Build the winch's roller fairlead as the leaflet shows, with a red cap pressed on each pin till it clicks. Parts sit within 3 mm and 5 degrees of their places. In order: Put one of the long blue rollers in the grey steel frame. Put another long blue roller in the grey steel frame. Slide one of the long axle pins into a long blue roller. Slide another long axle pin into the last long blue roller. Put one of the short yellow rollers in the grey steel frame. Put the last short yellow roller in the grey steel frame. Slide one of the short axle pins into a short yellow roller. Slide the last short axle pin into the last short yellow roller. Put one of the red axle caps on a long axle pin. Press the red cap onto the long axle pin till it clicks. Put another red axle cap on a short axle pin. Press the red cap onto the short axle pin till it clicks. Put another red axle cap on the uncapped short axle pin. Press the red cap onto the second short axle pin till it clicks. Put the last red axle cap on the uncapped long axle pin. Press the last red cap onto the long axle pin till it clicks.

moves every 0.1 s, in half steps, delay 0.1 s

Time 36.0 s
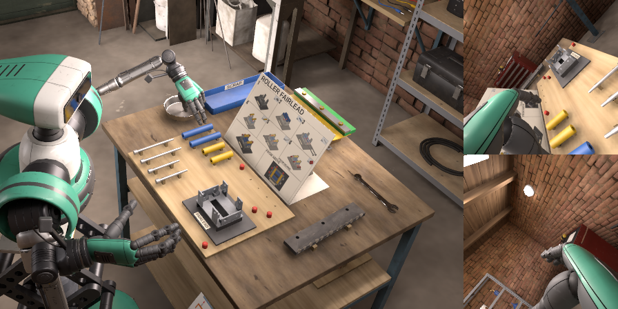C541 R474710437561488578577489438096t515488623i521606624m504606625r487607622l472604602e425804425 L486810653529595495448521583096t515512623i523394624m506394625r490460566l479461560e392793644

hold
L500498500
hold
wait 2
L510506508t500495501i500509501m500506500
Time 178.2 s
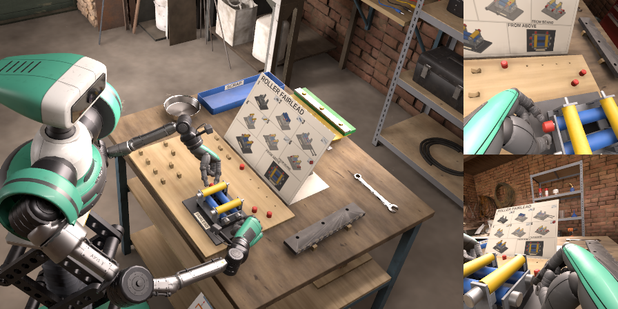C541 R531836553481557580576456548000t521544580i517547624m506544575r490540566l477539559e457797458 L505835594508569428426456449012t514473624i516434625m506456565r490458558l478459552e405823605

Ri499504501 L474488496m500500505
L485488489m500500503r500499503l500500502
R496500509 L495494489m500500502r500500502
R494498510 L502498491m500500502r500500502
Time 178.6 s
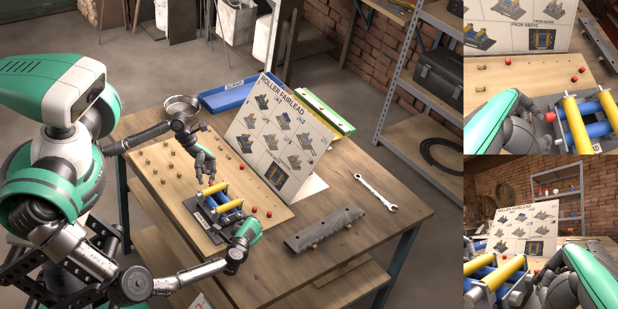C541 R531836553481557580576456548000t521544580i517547624m506544575r490540566l477539559e457797458 L501833593508569428426456449014t515473624i515432625m507456570r490459563l478460557e401823605

R493498512 L504500491i500501500m500500502l501500502
R489500515i499506502 L505498488i500501500m500500502
L507498486r500501501
R486500518 L508500483m500500502l500501501
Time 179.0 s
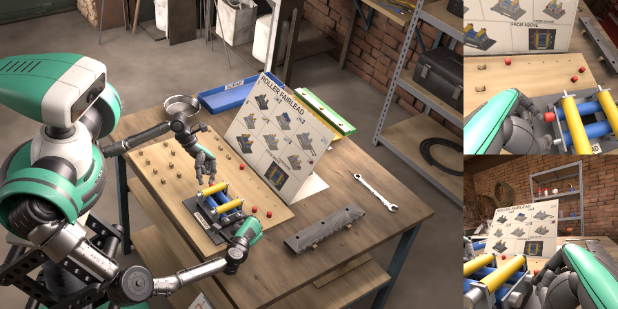C541 R531836554482557580576456548000t521544580i517547624m506544575r490540566l477539559e457797458 L501833592508570429427455448014t515473624i514431625m507457573r490459565l479460559e401823605

R485500522 L510500483i501502500
L510500481i501502500
R484500525i499506502 L510500481i501502500
R484500525
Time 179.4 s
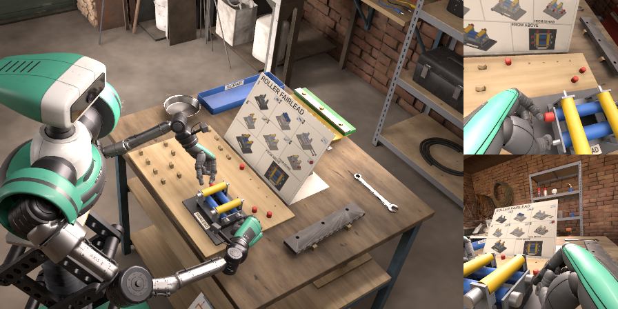C541 R531836553483557580576456548000t521544580i517547624m506544575r490540566l477539559e457797457 L501833592509570429428455447014t515473624i514432625m507457574r490460566l478461559e402823605

R487500520 L503500489
R489500515i499507502 L499500496i501502500
R494500510 L495500503i501503500
R498500507 L492500508
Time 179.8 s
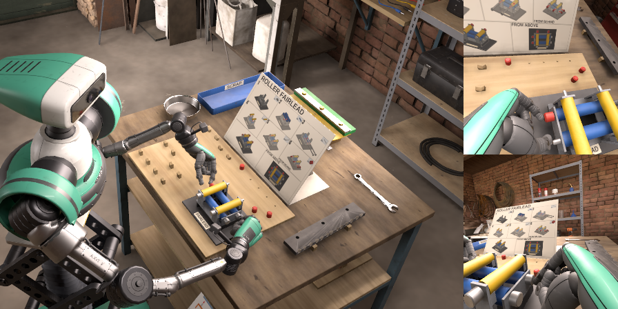C541 R531836553482557580576456548000t521544580i517548625m506544575r490540566l477539559e457797457 L501833592509570429427456448014t515473624i515432625m507457574r490460566l478461559e401823605

R499498504 L492500508i501503500
Li500499500
Ri499504501
hold
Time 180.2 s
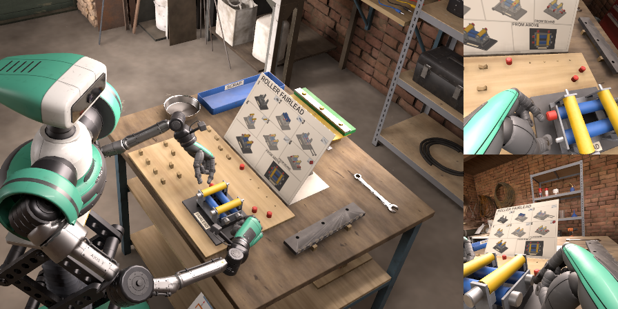C541 R531836553481557580576456549000t521544580i517550625m506544575r490540566l477539559e457797458 L500833593508569428426455449013t515473624i516433625m507457574r490460566l478461559e400823605

Ri499503501
L496494509t500502500i499498500
Ri500502501 L493482520
L496462532502502500500
Ri500501500 L508438539504502499500i500499500
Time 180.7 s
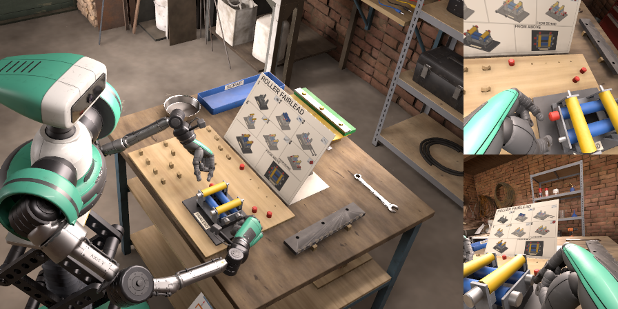C541 R531836553481557580576456549000t521544580i517550625m506544575r490540566l477539559e457797458 L499830596508569428426455449016t514475624i515432625m507457574r490460566l478461559e400823606

L520434538510508498500
L525450533519516495500
L525472525527524491500
L523484519529526491500
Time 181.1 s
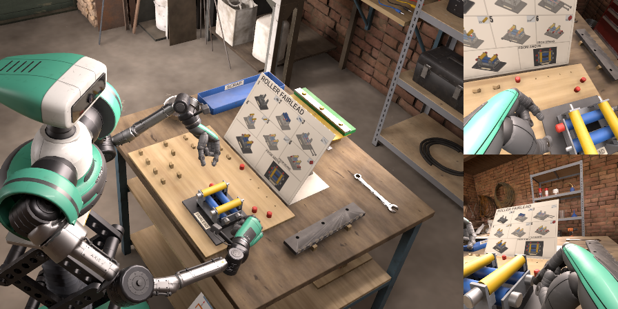C541 R531836554481557580576456548000t521544580i517548624m506544575r490540566l477539559e457797458 L503820603505575434421462451016t514475624i515431625m507457574r490460566l478461559e409821614

Ri499504501 L521492517529526491500
L519496516529524491500
L518500514528524489500
L518500512528524489500
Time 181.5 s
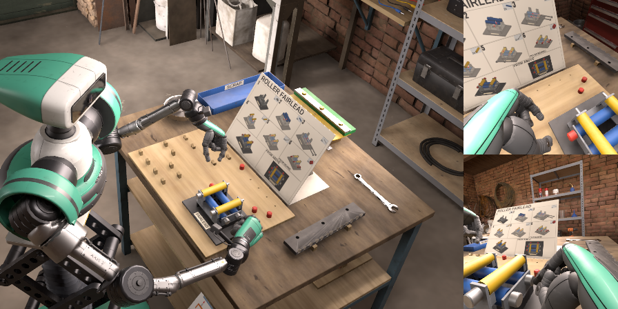C541 R531836554481557580576456548000t521544580i517548625m506544575r490540566l477539559e457797458 L507819607500587450411477460016t514475624i515431625m507457574r490460566l478461559e413817622

Ri499504501 L518502512528526489500
L516504513529526491500
L516506513529524491500
Ri499504501 L516504513531524490500
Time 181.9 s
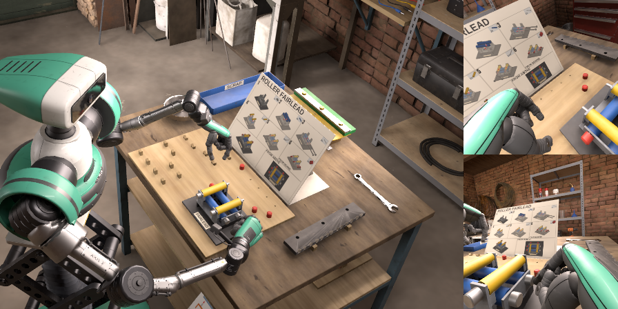C541 R531836554481557580576456549000t521544580i517548625m506544575r490540566l477539559e457797458 L511820610499595469404490474016t514475624i515431625m507457574r490460566l478461559e414813627

L515504511528526489500
Ri499505501 L515506511528526489500
L515506511528524489500
L515506511529524491500
